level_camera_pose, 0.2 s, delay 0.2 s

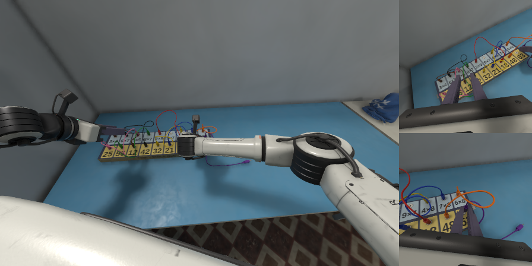R 24 503 410, 23 71 67, 94 2 -34, 12. L -323 382 357, 16 75 65, 95 5 -30, 29. Base. Head 14 48. Camera 588, 0 74 67, 100 0 0
R506626353523571567594502466012 L419595339516575565595505470029 B500500500 E500500

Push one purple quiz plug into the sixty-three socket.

R505629354523571567594501467000
